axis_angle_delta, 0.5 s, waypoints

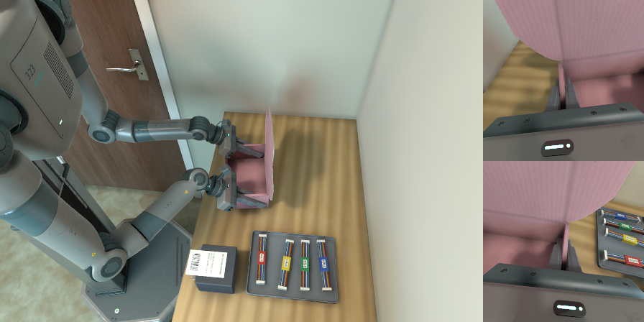R 594 -58 812, 80 -8 -59, -9 -100 0, 8. L 615 166 813, 81 -8 -57, -10 -100 1, 9. Base. Camera 513 -639 1794, 3 62 -78, 99 -11 -5

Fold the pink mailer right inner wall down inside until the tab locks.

right position: 0.1 -0.6 -1.8; rotation: -0.98 -0.21 0.07 8.6; gripper: 2.3
left position: 0.1 0.0 0.0; rotation: -1.00 0.01 -0.06 1.3; gripper: 0.0
base: 0.0 0.0 0.0
